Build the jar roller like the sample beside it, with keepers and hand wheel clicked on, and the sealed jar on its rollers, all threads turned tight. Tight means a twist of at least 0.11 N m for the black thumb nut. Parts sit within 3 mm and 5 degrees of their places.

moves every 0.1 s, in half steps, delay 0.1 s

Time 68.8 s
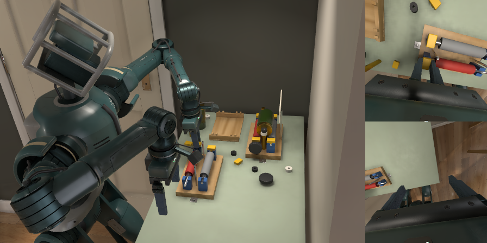C533 R477678438500600500477500403110e426629384 L495723553510599497477500403019e468658626

L498512499
L500510500
L500510500
L500510500
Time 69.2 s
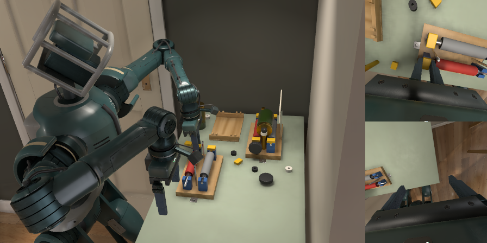C533 R477678438500600500477500403110e426629384 L495725553510599497476500403019e468658626

hold
hold
L500514500
L502520501
L502528501
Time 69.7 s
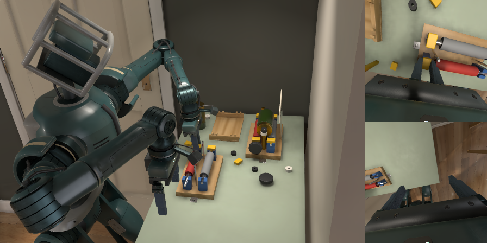C533 R477678438500600500477500403110e426629384 L495726553510599498476500403019e468659626

L503536499e508502493
L502538501
L502536501
R506502501 L504504500499500502500
